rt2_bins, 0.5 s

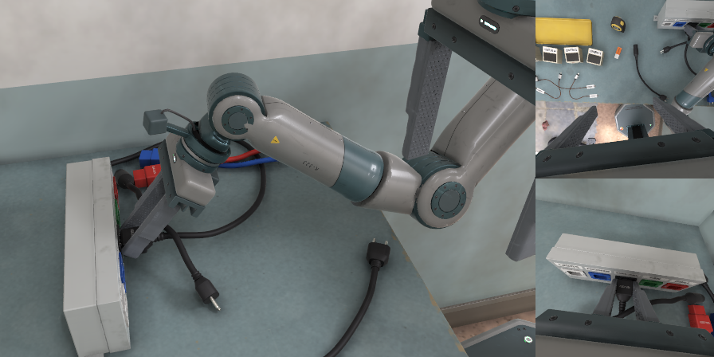R 832 -300 57, 60 -11 -79, -18 -98 0, 34. L 597 60 350, 0 0 -100, 0 -100 0, 128. Camera 908 331 666, -33 -70 -63, -91 41 1

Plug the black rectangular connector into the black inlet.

0 118 131 126 130 136 128 206 132 128 127 128 128 128 0
